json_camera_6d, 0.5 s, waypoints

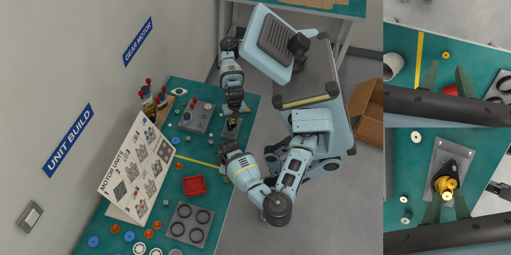R 211 -30 1684, 5 61 79, 98 -18 8, 24. L 158 212 1485, 4 61 79, -33 76 -56, 33. Base. Camera 1395, -4 -61 -79
{"right": {"position": [0.211, -0.030, 1.684], "rotation": [-0.191, -0.774, 0.603, 0.981, -0.179, 0.080], "gripper": 0.024}, "left": {"position": [0.158, 0.212, 1.485], "rotation": [0.943, 0.239, -0.231, -0.330, 0.757, -0.564], "gripper": 0.033}, "base": [0.000, 0.000, 0.000]}

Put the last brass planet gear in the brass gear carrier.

{"right": {"position": [0.209, -0.052, 1.664], "rotation": [-0.208, -0.771, 0.602, 0.977, -0.193, 0.090], "gripper": 0.027}, "left": {"position": [0.160, 0.227, 1.511], "rotation": [0.943, 0.239, -0.231, -0.330, 0.757, -0.563], "gripper": 0.033}, "base": [0.000, 0.000, 0.000]}
